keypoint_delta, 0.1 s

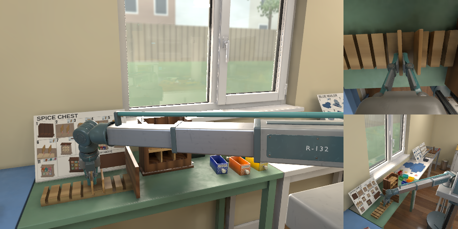R -317 464 850, -10 95 29, 94 0 33, 7. Base. Camera 1318, 0 23 97, 100 0 0

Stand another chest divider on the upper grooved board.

R500494500507501502494501498
